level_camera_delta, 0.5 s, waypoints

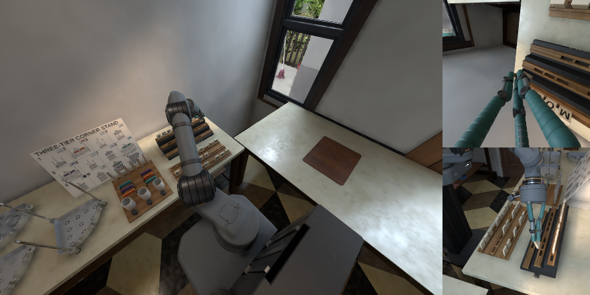R -134 652 845, 33 77 54, 15 52 -84, 10. Base. Camera 824, 0 76 65, 100 0 0

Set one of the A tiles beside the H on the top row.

R486506560507499510497 B500500500
